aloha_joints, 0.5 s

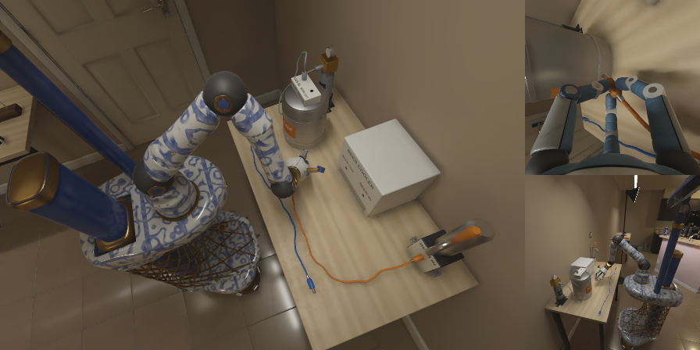R joints 0 46 -25 124 -75 -64 -148, 534 11 909, 53 59 -61, -54 -32 -78, 13, tips 0 -13 145, 14 5 145, -15 5 145. Torso joints 586. Base. Camera 297 -464 1760, 7 49 -87, 93 -34 -11
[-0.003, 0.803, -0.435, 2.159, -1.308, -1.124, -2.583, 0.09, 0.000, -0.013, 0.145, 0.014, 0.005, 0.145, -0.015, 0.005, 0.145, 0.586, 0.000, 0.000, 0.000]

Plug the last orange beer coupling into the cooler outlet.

[-0.001, 0.763, -0.433, 2.243, -0.910, -1.018, -2.437, 0.00, 0.000, -0.010, 0.143, 0.003, 0.002, 0.140, -0.004, 0.002, 0.140, 0.587, 0.000, 0.000, 0.000]
